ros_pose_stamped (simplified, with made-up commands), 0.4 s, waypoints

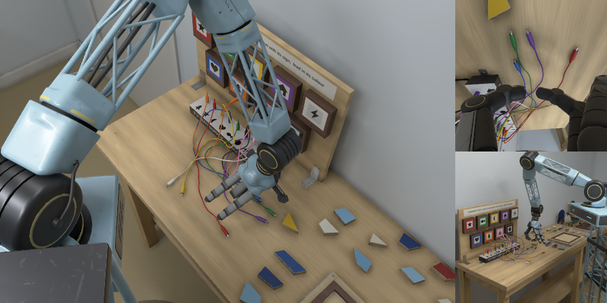R 350 -415 94, 22 19 -96, -49 87 6, 17, tips 0 -22 157, 30 121 160, 0 19 160, -30 124 157. Base. Camera -302 -284 1156, 60 -6 -80, -10 -99 0
pose: {position: {x: 0.3502, y: -0.4155, z: 0.0935}, orientation: {x: -0.246, y: 0.958, z: 0.066, w: 0.133}}
gripper: {position: 0.0172}
thumb: {thumb_x: 0.0000, thumb_y: -0.0216, thumb_z: 0.1573}
index: {index_x: 0.0303, index_y: 0.1213, index_z: 0.1600}
middle: {middle_x: 0.0000, middle_y: 0.0189, middle_z: 0.1597}
ring: {ring_x: -0.0303, ring_y: 0.1245, ring_z: 0.1573}
base: {forward: 0.0000, left: 0.0000, turn_left: 0.000}

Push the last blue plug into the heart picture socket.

pose: {position: {x: 0.3725, y: -0.4366, z: 0.0628}, orientation: {x: -0.284, y: 0.943, z: 0.066, w: 0.158}}
gripper: {position: 0.0171}
thumb: {thumb_x: 0.0000, thumb_y: -0.0215, thumb_z: 0.1574}
index: {index_x: 0.0303, index_y: 0.1246, index_z: 0.1568}
middle: {middle_x: 0.0000, middle_y: 0.0188, middle_z: 0.1598}
ring: {ring_x: -0.0303, ring_y: 0.1247, ring_z: 0.1571}
base: {forward: -0.0001, left: 0.0000, turn_left: 0.000}
